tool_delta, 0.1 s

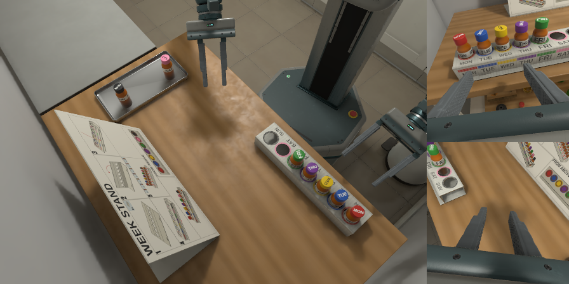R -31 690 541, 4 70 -71, -100 3 -2, 42. L 358 769 301, -75 44 -50, -56 0 83, 96. Base. Camera 835, -5 89 45, 100 5 0

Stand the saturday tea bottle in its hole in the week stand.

R461555462490499508500 L500500500500500500500 B500500500
